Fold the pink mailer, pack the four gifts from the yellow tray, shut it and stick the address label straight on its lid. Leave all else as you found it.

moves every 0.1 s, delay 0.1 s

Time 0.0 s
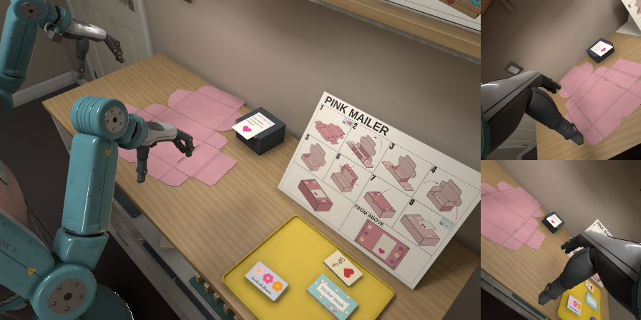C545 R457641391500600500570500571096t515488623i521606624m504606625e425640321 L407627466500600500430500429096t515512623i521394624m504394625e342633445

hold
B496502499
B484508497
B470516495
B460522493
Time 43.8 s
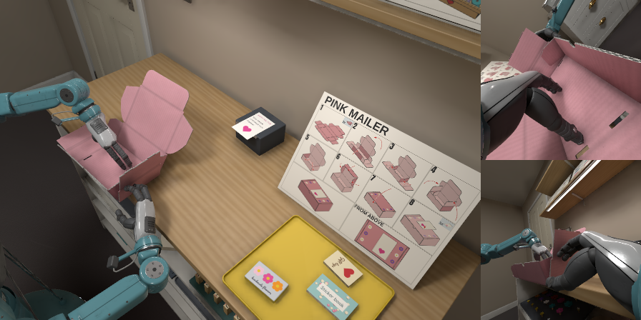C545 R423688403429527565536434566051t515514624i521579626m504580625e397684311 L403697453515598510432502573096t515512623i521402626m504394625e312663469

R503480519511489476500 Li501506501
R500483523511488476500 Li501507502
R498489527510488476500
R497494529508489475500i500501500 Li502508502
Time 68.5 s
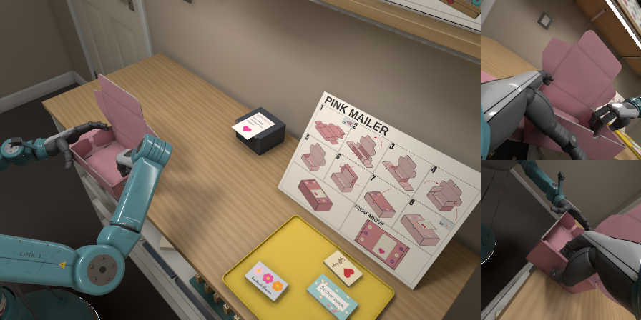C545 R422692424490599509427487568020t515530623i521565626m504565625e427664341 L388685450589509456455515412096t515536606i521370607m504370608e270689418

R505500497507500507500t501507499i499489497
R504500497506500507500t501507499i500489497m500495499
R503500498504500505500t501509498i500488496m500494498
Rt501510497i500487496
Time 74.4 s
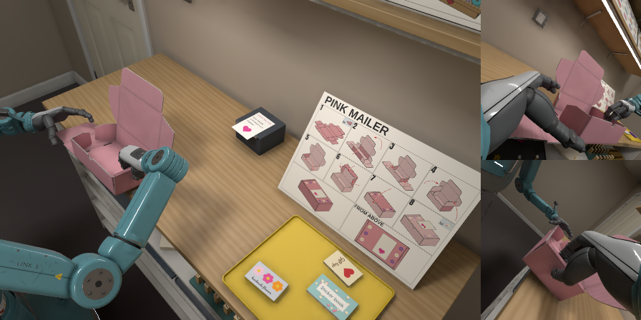C545 R424681423472592526432462563020t514530623i520564625m504565625e426666336 L371681466578514439438516423096t515520619i521395624m504396625e259683437

R505491496490500489500m500506501 Lt500492504i500508501m500511501
R506496494486500486500 Lt500490504i500510500m500512500
R507498493485500484500 Lt500487503i500511500m500511500
R506501495488500486500 Lt500489502i500504500m500505500
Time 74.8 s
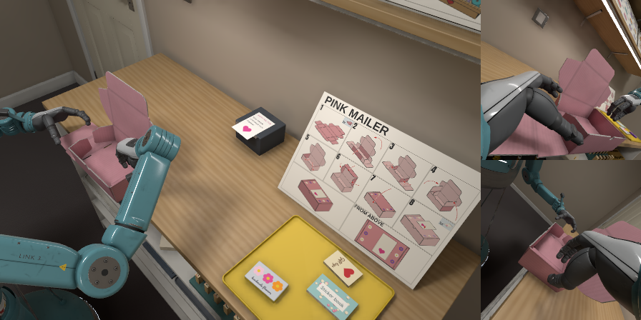C545 R427677420488599511428484567039t515520624i521574625m504574625e431660338 L371682466578514439438516423086t515511623i521408626m504410625e259683437

R504505497491500491500 Lt500491500i500504500m500503500
R502510498495500496500 Lt500490500
R501513499 Lt500490500
R500514499 Li500506500m500503500
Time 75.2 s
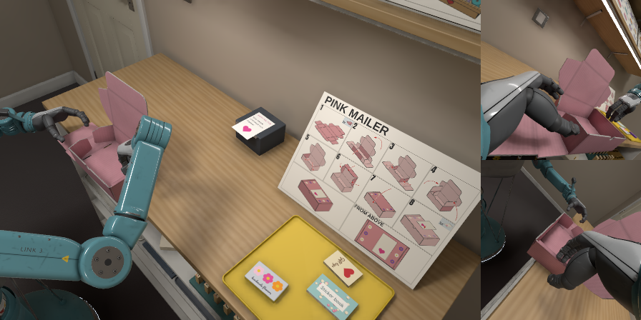C545 R429680418500600499427500568039t515520624i521573625m504574626e433656341 L371682467578514439438516423068t515497625i521414625m504414625e259683437

R501516498 Lt500500499i500501500m500500499
R502517498499500499500 Lt500499500i500501500m500501500
R502514498 Lt500499500i500498500m500499500
R501504499i500503502m499503501
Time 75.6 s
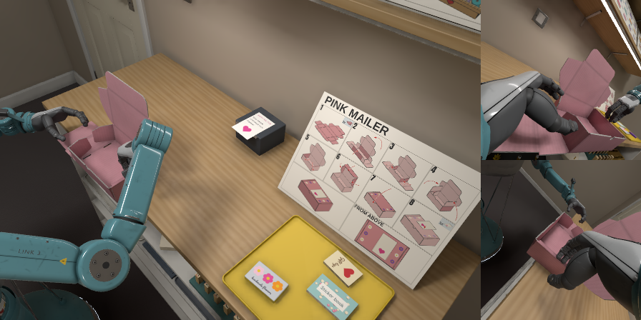C545 R428681418499600502427498568037t515520624i521572624m505572625e432657340 L370681466578514439438516423062t515493624i521416625m504416625e259683437

R500493499i500504502 Lm500499500
R498484502 Li500499500
R495479506501500498500m500500499 L500500500
R489486514502500498500i500499500m500499500 L502506503498501503500
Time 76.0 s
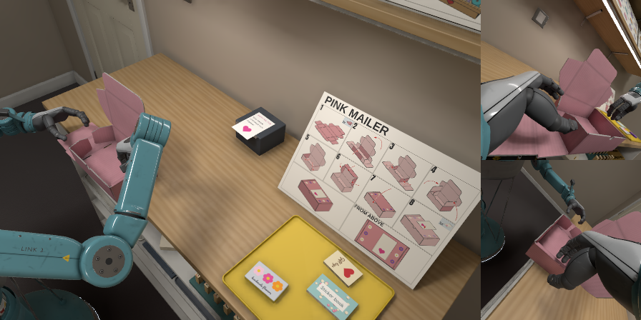C545 R429677418500600500427500568041t515520624i521575626m504575626e433656341 L371682467578514439438516423062t515492625i521415625m504415625e259683437

R483494523504500497500 L505512506497502505500
R478498530505500497500 L506516509496503506500
R476498532506500496500 L506516508496503506500
R478499528506500496500 L506515508496503506500
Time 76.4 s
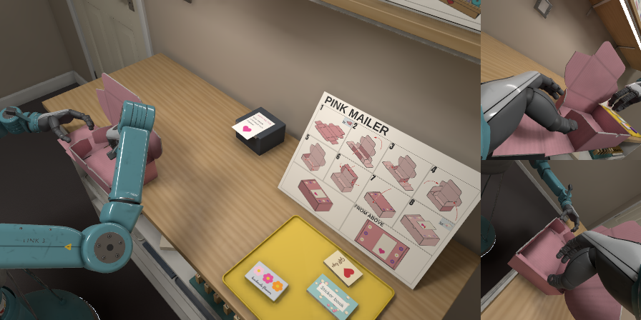C545 R421674429504600506427499568040t515520624i521574626m504574626e432655348 L373687469575516436434508425062t515492625i521415625m504415625e261683441

R483499522505500498500 L505513506497502506500
R491499512 L503508504498501504500
hold
R500500500
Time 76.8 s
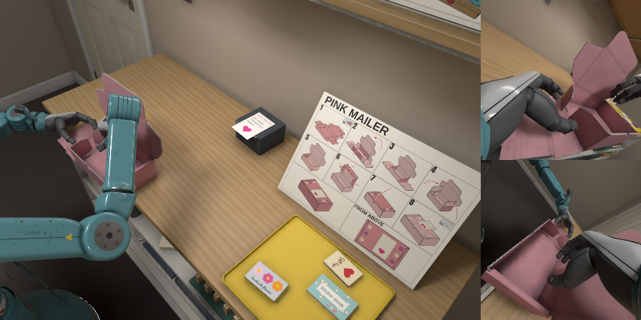C545 R415673437507599511427498568040t515520624i521574626m504574626e429656354 L374691471572518433432500427062t515492625i521415625m504415625e264682445

L500500500
R500501500
R500501500500500499500
R499507501t500495501i500505500m500506500
R496519505500500499500t500489501i500510500m500511500 L498500501500501500500
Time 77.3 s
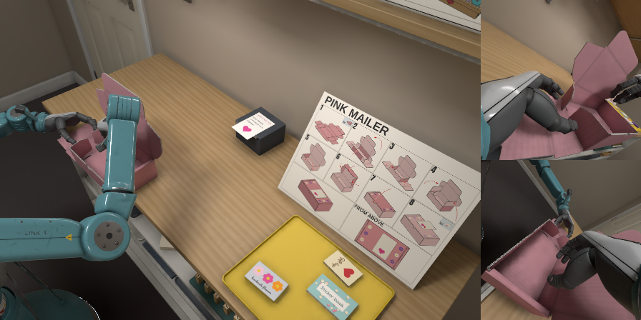C545 R415673437508599511427498568040t515519624i521574626m504574626e429656354 L374691471572519433432500427062t515492625i521415625m504415625e264682445

R493532508501500498500t500490500
R491539509501501498500 L499500501
R491539509501501498500
R492537508
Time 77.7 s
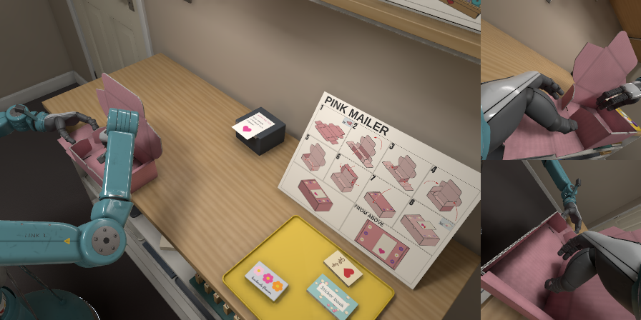C545 R412687441510599512427499569060t515509624i521584626m504584626e425661353 L374691471572519433431500427062t515492625i521415625m504415625e263682446

R495531506500500498500 L504500497
R498522503 L510500490
R499513501 L515500485
R501512499i500503500 L517501485
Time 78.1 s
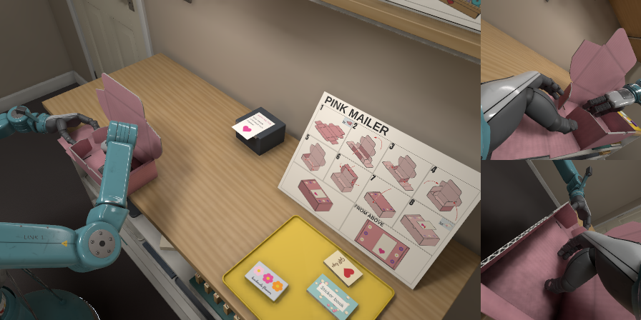C545 R410697443512598513427499569060t515509624i521582626m504585626e421665354 L376691468571518433431500427062t515492625i521415625m504415625e264682445

L518502485
Ri501505500 L518502484
L519502484
Ri501506500 L519501484
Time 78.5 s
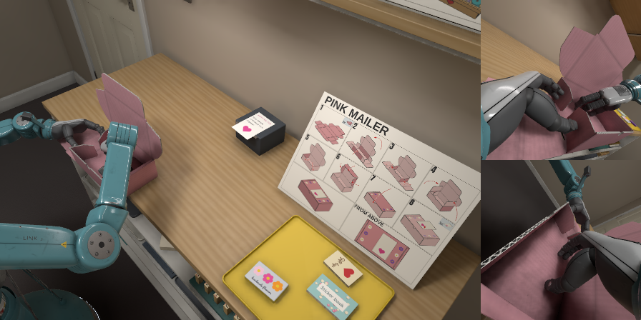C545 R410697443511598514427498569060t515509624i521582625m504585626e421665353 L384692462572519433431500427062t515492625i521415625m504415625e268684444

Ri501506500 L518501484
Ri501507501 L516501486
Rt500499501 L512501490
Ri501508501 L506501496
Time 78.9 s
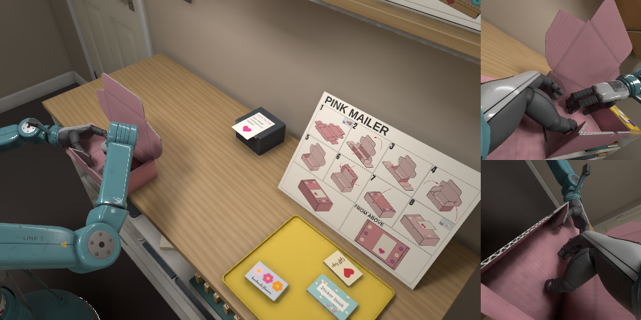C545 R410697443511598514427499569059t515509624i521582625m504585626e421665353 L391692455572518433431500427061t515491625i521415625m504415625e273685443

Lt500501499
Ri501509500
hold
Rt500498500
Ri502510500
Rt500497500 L501501502
Ri502511500 Lt501501501
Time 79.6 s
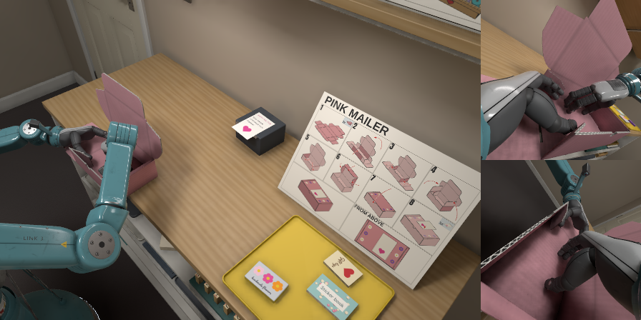C545 R410697443512598514427499569059t515510625i521583625m504585626e421665353 L391692454572519433431500427061t515491624i521415625m504415625e274686442

L501501502
Rt499496499i501511499 Lt500501501
Ri501512499 Lt500501500m500499500
hold
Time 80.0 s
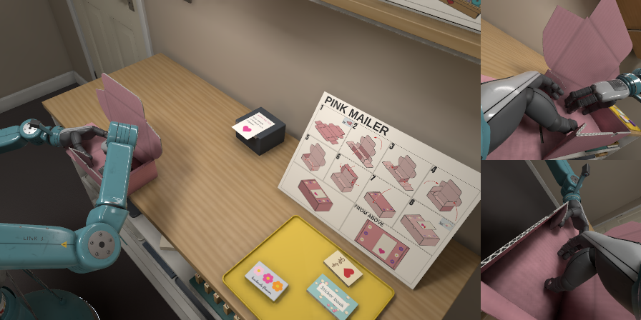C545 R410697443511598514428499569059t516510625i521583625m504585626e421665353 L392692455572519433431500427062t515492625i521415625m504415625e274686443

Rt499496500i501512500 Lm500498501
hold
Ri501512500
Lm500499500
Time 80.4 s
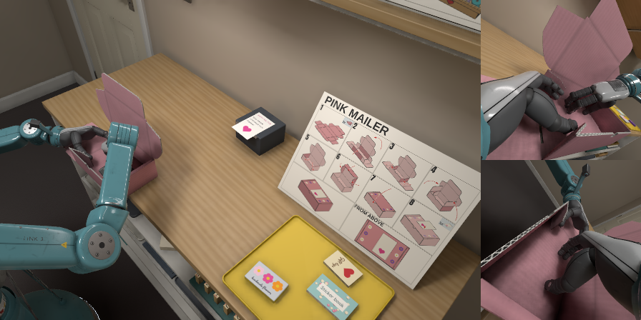C545 R410697443511598514427498569062t515508624i521584625m504585626e421665353 L392692455572519433431500427062t515492624i521415625m504414626e274686443

hold
Rt500499500 Lm500499499
hold
hold
Rt500500501 Lm500499500
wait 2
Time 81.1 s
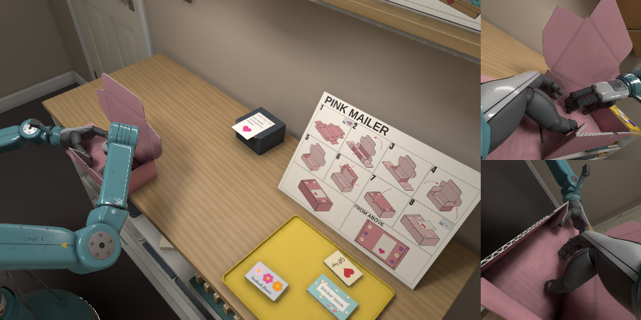C545 R410697443511598514427498569063t515507624i521585625m504585626e421665353 L392692455571519433431500427062t515492624i521415625m504415625e274686443

Rt501501500i500505500 L499501503t499500500
Rt501509499i500494500m501497499 L490500511
Rt502519498i500486500m501494499 L480499521
Rt502528496i500480499m500491498 L471498528
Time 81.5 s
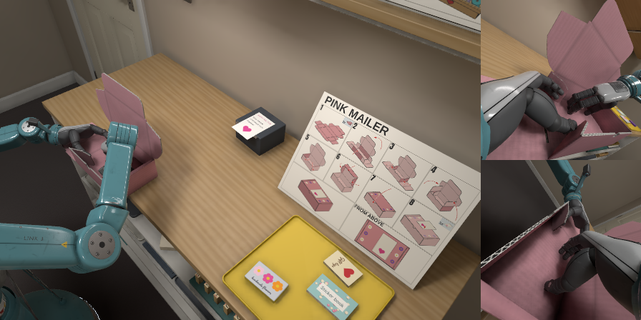C545 R410697443512598514427499569064t514508624i521589625m504583625e421665353 L388692458572519433431500427062t515492624i521415625m504414625e273685443

Rt502522497i500482499m500495499 L466498530500500499500
Rt501506499i500487499m499500500 L462499522502497495500m500501500
Rt499484502i501496500m500504501 L460500509503494491500t501500500
Rt499478503i501500501m500508502 L457501494504492488500
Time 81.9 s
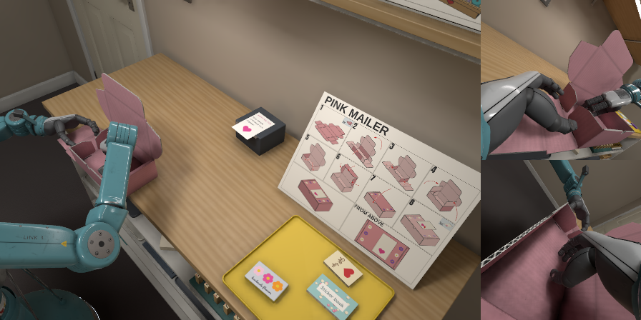C545 R409697444510598515427497569037t516529622i521584625m504578624e421666354 L373691468575516435434505425062t515492624i521415625m504414625e263683443

Rt500481502i501500501m500506501 L456503482505492488500
Rt500481501 L459505469503495492500
Rt501483501 L465507461501498497500
Rt502485500 L472510463
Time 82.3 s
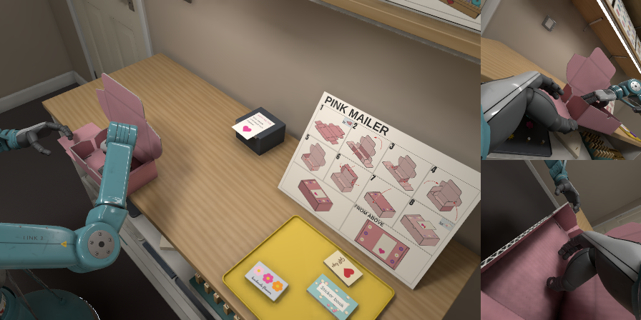C545 R409697443511598514427498569059t514512624i521586625m504584625e421665354 L355692459582509443443517420062t515492624i521415625m504415625e254684420

L480515470
Ri501497501 L489526481
Rt502497500 L497535490e507503495
Rt502500500 L502535497e507505507
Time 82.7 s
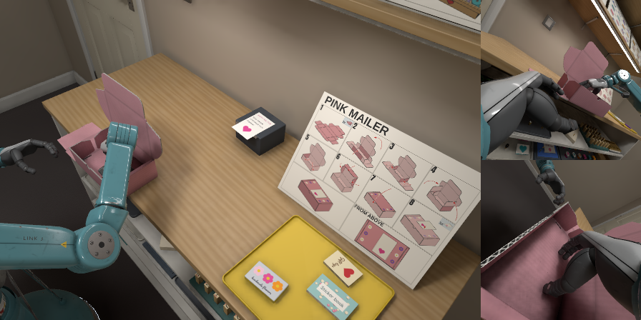C545 R409697443511598514427498569070t515501624i521587625m504585625e421666353 L347700448582509444443518420062t515492624i521415625m504415625e250681405

Rt502502500i501495500 L506530502e510507510
Rt502504500 L513518510e514509514
Rt502505501 L521507517e516509518
Rt502507501i501494500 L523500521e515508521
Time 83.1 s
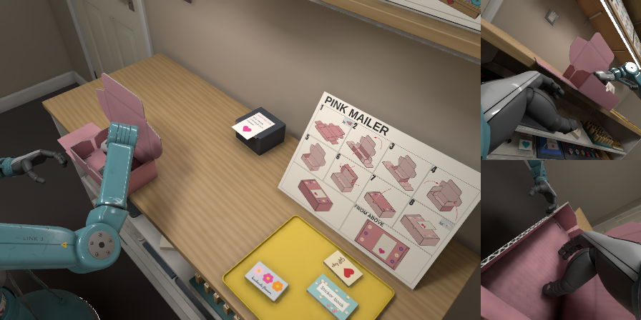C545 R410697443511598514427498569070t515501624i521587625m504585625e421666353 L351710450582509443443518420062t515492624i521415625m504415625e255684409

Rt501508501i501493500 L521496520500500500500e513506519
Rt501509500 L513488513502501499500
Rt501510500i501492500 L506481506505502499500
Rt501511500 L503477501509504497500
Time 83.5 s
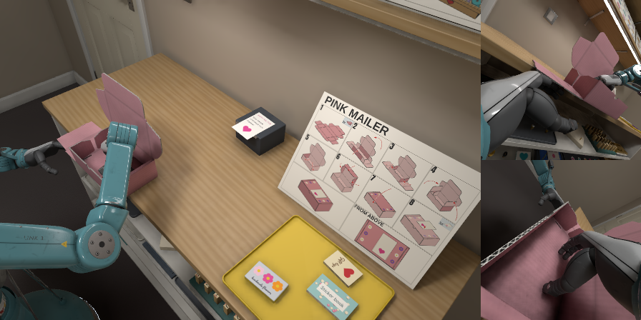C545 R410697443511598514427498569068t515503624i521588625m504585625e421665353 L358707457581509442442520421062t515492624i521415625m504415625e260687416

Rt502510500i500491501 L504476499513506495500
Rt502510500i500491501 L508476497515507494500
Rt502510500i500490501 L510478496516507494500
L508481500518508493500
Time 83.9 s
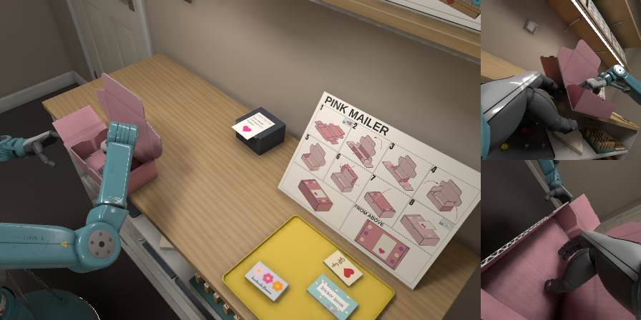C545 R409697443511598514427498569062t515509624i521587626m504585625e421665354 L360697456577515438438538432062t515492624i520415625m504415625e260687420

Ri500490500 L505483505521510491500
L505482509523511491500
L507481509524511491500i501498500
Rt501504501i501489500 L511480508524512491500
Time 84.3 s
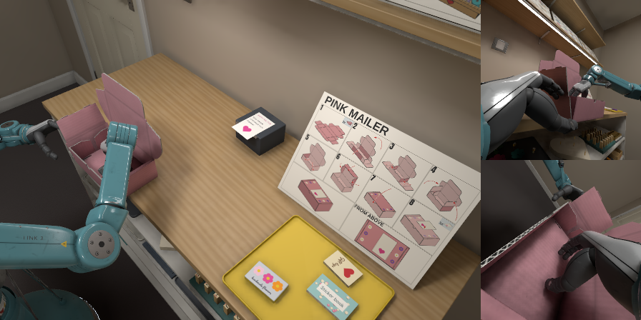C545 R409697443511598514427498569060t515511624i521586626m504585625e421665354 L362689458570527434436564458061t515492624i521416625m504415625e265687429

L515479507524512490500i501498500
L520481505525512490500
Rt501503500i500489499 L524485502525511491500
L528490500525511493500
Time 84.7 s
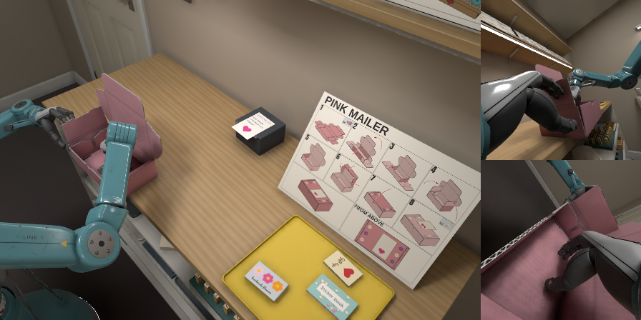C545 R409697444512598514428499569059t515511625i521585626m504585625e421665354 L369682460564541435443582496062t515492624i522415625m504415625e275686442

Rt501502500 L530495499525511494500
L529500498523510497500
Ri501492500 L526505497519508499500
Rt502502500i501493500 L519507498514505500500
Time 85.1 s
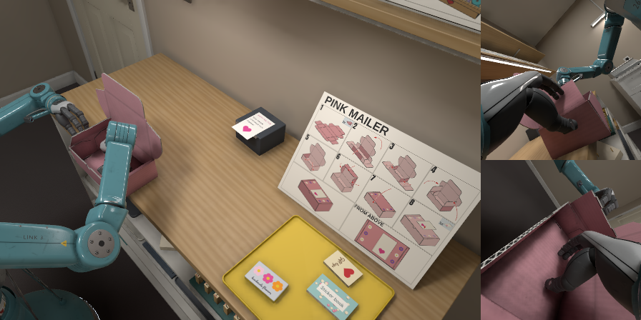C545 R409697444512598514427499569059t515510625i521583625m504585625e421665354 L380680459558558443452581534062t515492624i522414625m504416625e288682453

Rt502501500 L512505499509503501500i499500500
Ri501494500 L506503499505501501500i499501500m500499501
Lm500499501
Rt501500500
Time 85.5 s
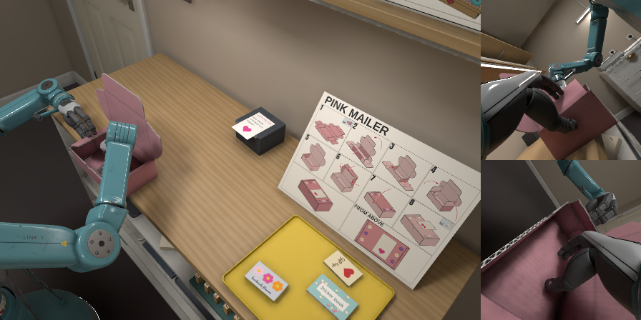C545 R409697444512598514427499569059t515510625i521583625m504585625e421665354 L384682459555565448453576545062t515492624i521414625m504415625e293680456

Ri501495500 Lm500499500
L502501500500500501500t500497500i500502500m500502500
Rt501499500 L503502499503500504500t500495500i500505500m500505500
Ri501496501 L504503499506500507500
L504504499507500508500t500496500i500505500m500505500e497494510
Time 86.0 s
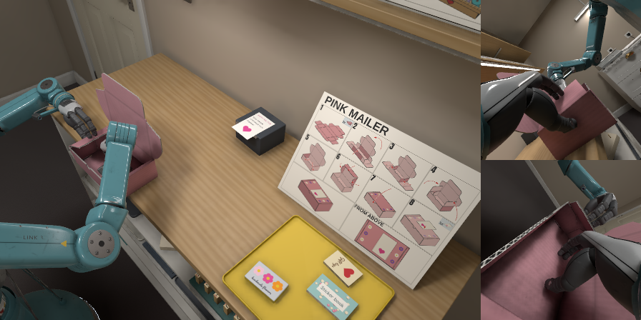C545 R409697444512598514428499569059t515510624i521583625m504585625e421665354 L384682459553568450451573547057t516489624i521418625m504416625e293679457

Rt501498500i501497501 L504504498508500509500t500501500i500505500m500505500
L504506497511500512500m500505500
L504508497514500515500t499500500i500501500m500501500
Rt501497500i500498500 L504507498513500514500t500492499i500504499m500502499
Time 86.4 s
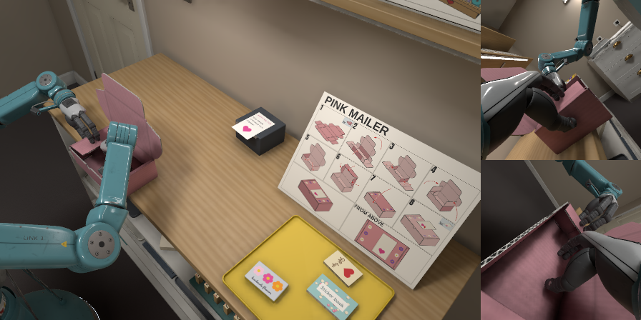C545 R409697443511598514427498569058t515511624i521583626m504584626e421666354 L385685458542582461441557557052t516488624i521422626m504420625e293676461

Rm500502500 L503508499511500512500
Rt501496500m500504500 L503510498511500512500i500503500
Rt501495500m500505499 L503509498510500511500t500496500
Ri502497500m499507499 L503508499506500508500
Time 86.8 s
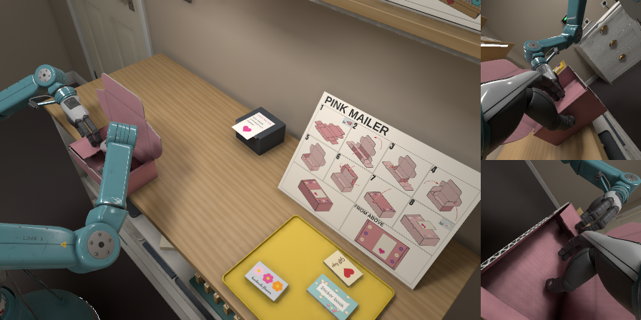C545 R409697443511598514427498569057t515511624i520584625m505581626e421666353 L385686458527593476433536564046t515483624i521424625m504421625e295672466

Rt502494500 Lt500495500i500504500m500502500
Ri502498500m499503500 Lt500495500m500503500
Rt502494500 Li500504500
Ri502499501 L501503499500500500500
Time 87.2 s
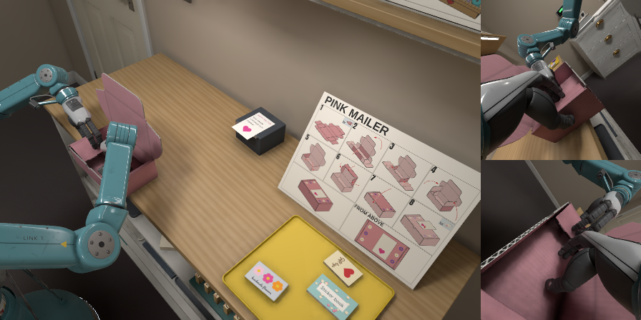C545 R409697443511598514427499569059t515510624i521584625m505585625e421666354 L385687458522595479431531566043t515482624i521425625m504423625e296671467

Rt501494501
Rt501494501
L502503500500500501500
Rt501496500m499501500 L502504500504500505500
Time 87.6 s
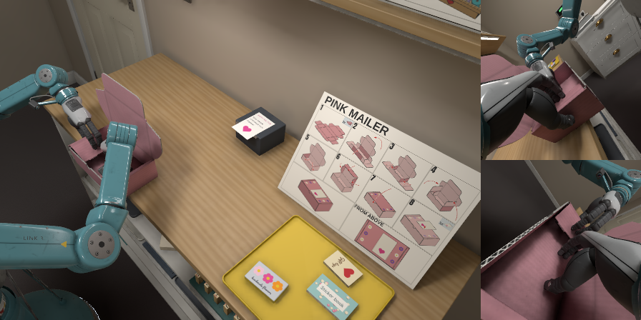C545 R410697443511598514427499569063t516508625i521584626m504586625e421665354 L385688458522595480431530566042t515482624i521426625m504424625e296671467

Ri501500501m499500501 L502506499508500509500t500494499i500504499m500502500
Rt500497500m500499501 L502507499511500511500
Rt500498500i501501500m501498500 L501507500511500512500i500505499m500502500
L500507501510500511500t501496500m500502500
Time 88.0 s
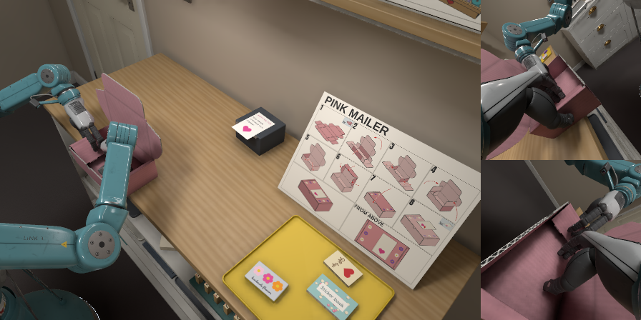C545 R410697443511598514427498569065t516506625i521584626m503586626e421666354 L385689458510599492428512568037t515479624i521427625m504425625e299668469

L500507502508500510500i500504500
Rt500501500 L500506502508500509500t500497500
L499506502507500507500t500497500i500503500m500502500
L498504503501500501500i500503500m500502500
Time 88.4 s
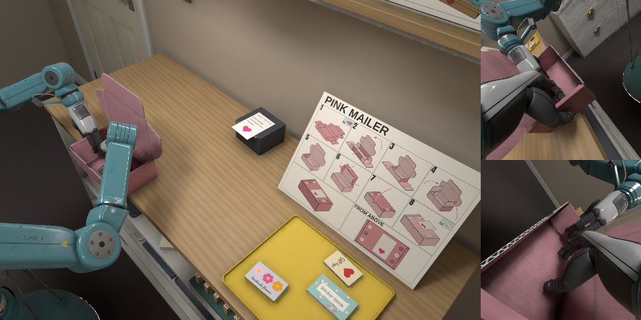C545 R410697443512598514428499569064t515506625i521585625m504585625e421665354 L384692459496600505427493568031t516475624i521431625m504427625e304665471

Rt500502499 L497502504495500495500t500498500i500503500m500502500
L496502505492500492500t500498500i500504500m500502500
Rt500503499 L497501504493501492500t500498500m500502500
R501511498498500499500i501500501 Lt500498499m500502500
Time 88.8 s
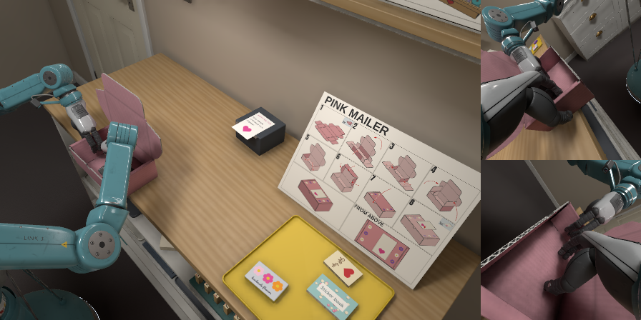C545 R410697443511598514428498569064t515507624i521585625m504585625e421666353 L383692460502600498427503569027t516472624i521431625m504429625e301666471

L500500502498500498500t500497499i500506499m500503500
Rt500503501 Lt500496499i500507499
Rt500503501 Lt500496500i500507499m500503500
R500501501500500500500 L500501501t500495499i499508498m500503499
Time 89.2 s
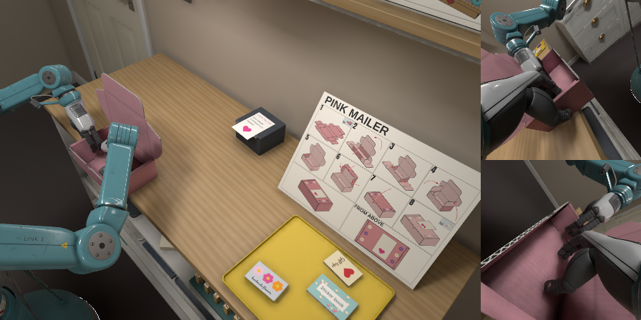C545 R410697443511598515428498569063t515507624i521585626m504585625e421666353 L383692460505600496428507569022t516469623i521432625m504431625e299667470

Rt500504500 Lt500495499i499508498m500504499
Rt500503500i500499500 Lt500493498i499509498m500504499
Lt500492498
Lt501490498i500509498
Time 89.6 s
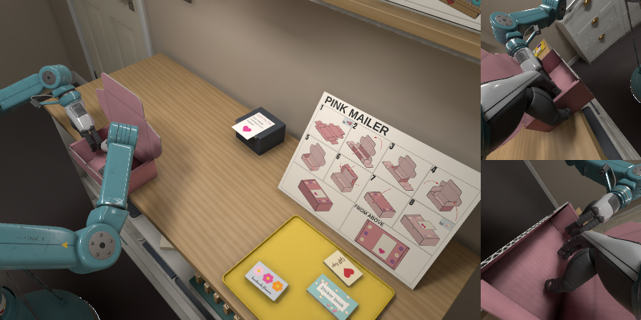C545 R410697443511598515428497569061t515509624i522585626m504585625e421666353 L383692460505600496428507569018t516468623i521435625m504434625e299667470

R501502500i499500499 L500500500499500499500t501489497i500510497m500504499
R501507498498500499500 L499499501495500495500t501488496i500511497
R501511497497500499500 L497498503491501491500t501486496i500512497m500505499
R501511497t500501501 L496498504490500490500t502485495i500512497
L497499504491500492500t502484495i499513496m500506499
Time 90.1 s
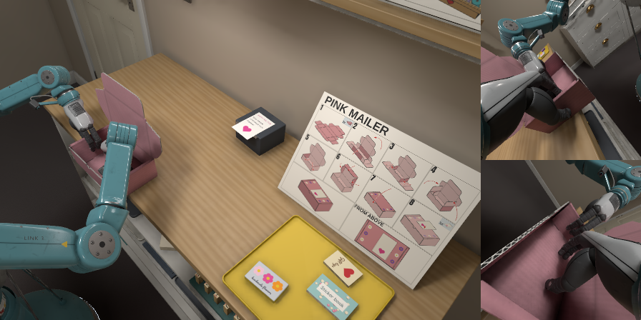C545 R410697443512598514427499569061t514510624i521585625m504585625e421665353 L383692460512599489429516568017t515467623i521436625m504435625e296669469

Rt501500501i501499501 L498499503495500495500t502484495i499516495m500507498
Lt502484494i499517494m500508497
Rt502499500i501498501 Lt503483494i499518494m500509497
Lt503482493m500509496
